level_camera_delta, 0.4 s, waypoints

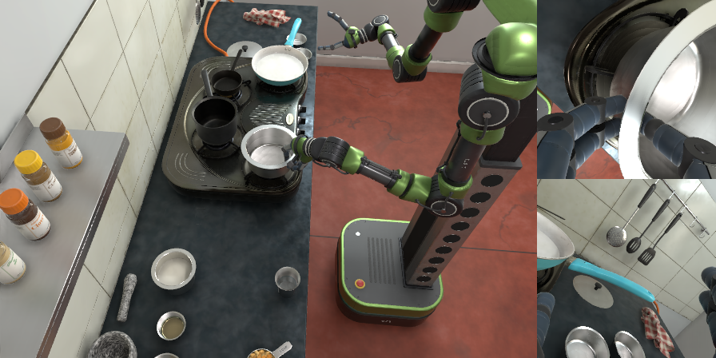R 246 1092 1622, -94 -5 32, 27 -68 68, 126, tips 0 -75 145, 12 74 147, -12 74 147. L 69 1128 920, -33 90 28, -69 -43 58, 2, tips 0 11 145, 12 -8 146, -12 -8 146. Camera 1226, 0 80 60, 100 0 0

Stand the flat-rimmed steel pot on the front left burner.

R499500500500500500500t500500500i500500500m500500500 L500503500500500500528t500519500i500482501m500481500
